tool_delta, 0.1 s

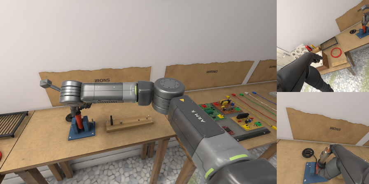R -269 406 449, -37 93 5, 13 0 99, 33, tips 14 23 125, 24 70 126, 6 71 125, -10 42 57, -22 42 51. L -529 170 -39, 0 100 0, 51 0 -86, 96, tips 15 12 123, 21 -106 124, 4 -106 125, -13 -107 122, -28 -104 102. Base. Head -31 28. Camera 562, 3 54 84, 100 -5 0

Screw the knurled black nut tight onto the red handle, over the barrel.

R500500500520500452503t500498500i500502500m500502500r500498506l501498506 L500500500 B500500500
